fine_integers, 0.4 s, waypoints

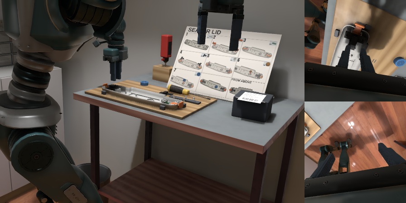R 347 -332 289, 0 0 -100, 0 -100 0, 110. L 333 237 76, 1 0 -100, 86 51 1, 25. Base. Camera -222 -956 384, 50 81 -30, 86 -51 4
34667,-33181,28897,31415,2,17,11000,33321,23664,7592,15557,27196,39,2521,0,0,0

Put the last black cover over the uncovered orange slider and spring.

34712,-33201,28865,31418,2,7,11000,38441,20457,8395,7829,30361,64,2521,55,-31,-8
